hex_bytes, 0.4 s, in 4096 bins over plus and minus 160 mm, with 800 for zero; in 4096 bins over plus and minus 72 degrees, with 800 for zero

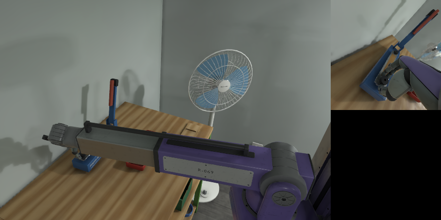R -338 780 795, 0 100 0, 31 0 95, 26, tips 15 27 122, 24 67 123, 6 68 123, -7 29 65, -17 31 57. Base. Camera 860, 2 56 83, 100 -4 0

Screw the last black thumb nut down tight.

8037F88058068032BDAE08008008008008008008007FD7F47FE8038697FA807874800800800
